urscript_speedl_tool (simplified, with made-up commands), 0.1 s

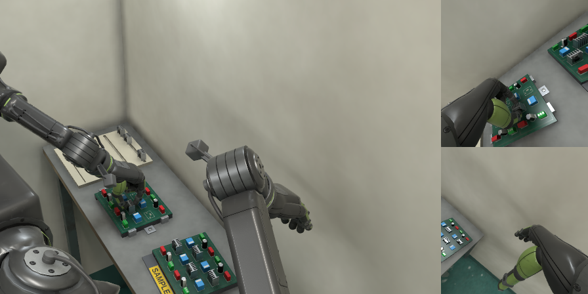R 111 631 616, 0 100 0, 74 0 68, 96, tips 15 -12 123, 21 106 124, 4 106 125, -13 107 122, -28 104 102. L -176 897 970, 0 100 -1, -81 -1 -58, 8, tips 14 -30 124, 16 -61 125, 7 -45 63, -10 -43 56, -22 -42 51. Base. Camera 940, 3 59 81, 100 -6 0

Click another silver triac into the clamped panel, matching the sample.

right: speedl(in_tool([0.000, 0.000, 0.000, 0.00, 0.00, 0.00]), a=5)
right: rq_move(0)
right: set_thumb([0.000, 0.000, 0.000])
right: set_index([0.000, 0.000, 0.000])
right: set_middle([0.000, 0.000, 0.000])
right: set_ring([0.000, 0.000, 0.000])
right: set_little([0.000, 0.000, 0.000])
left: speedl(in_tool([-0.001, -0.001, -0.032, 0.00, 0.00, 0.00]), a=5)
left: rq_move(235)
left: set_thumb([0.006, 0.009, 0.002])
left: set_index([0.000, 0.000, 0.000])
left: set_middle([0.000, 0.000, 0.010])
left: set_ring([0.001, 0.012, 0.017])
left: set_little([-0.003, 0.010, 0.011])
set_base([0.000, 0.000, 0.00])
